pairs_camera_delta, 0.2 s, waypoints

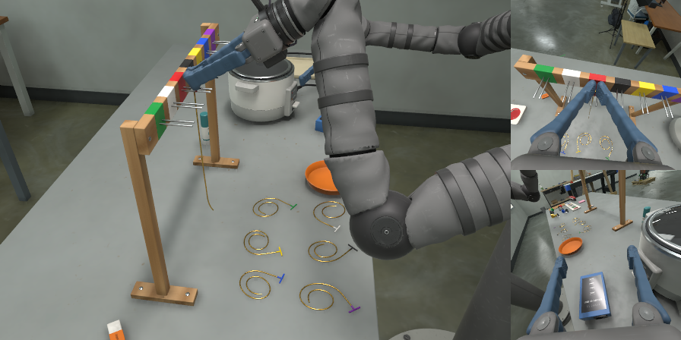R 196 -246 1232, -50 74 -45, -83 -26 49, 124. L -99 -152 711, -82 38 43, 14 -58 80, 1. Camera 668, -1 -81 -59

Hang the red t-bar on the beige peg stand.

L: position x=+0 y=+0 z=+0 grip=+5
